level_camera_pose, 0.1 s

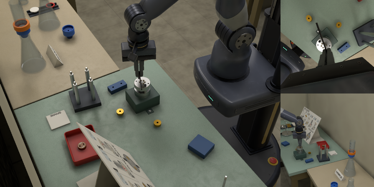R -21 871 949, 0 100 -1, -100 0 -10, 3. Base. Camera 1009, -1 72 70, 100 2 0
R495718487500600499400500490003 B500500500

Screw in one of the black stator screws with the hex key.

R494718487500600499408500539000
